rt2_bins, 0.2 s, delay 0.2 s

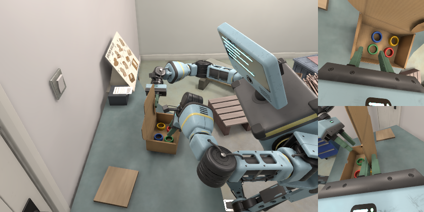R 598 -168 147, 10 95 -31, 99 -11 -2, 6. L 519 -16 119, 40 -16 -90, -18 -98 9, 44. Base. Camera 553 731 864, 2 -78 -63, -100 0 -2

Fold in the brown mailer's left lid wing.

0 128 128 128 128 128 128 245 145 150 134 105 145 125 204 128 128 128
